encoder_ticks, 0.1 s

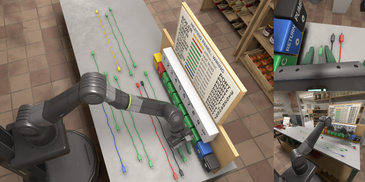R joints 19 59 57 -42 52 83, 705 -391 67, 13 -60 -79, -98 -21 0, 30. Torso joints 409. Base. Camera 377 -622 1178, 18 49 -85, 94 -35 0
2259,2717,2691,1565,2637,2990,30,409,0,0,2048

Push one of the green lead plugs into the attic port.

2257,2736,2694,1553,2632,3024,30,409,0,0,2048
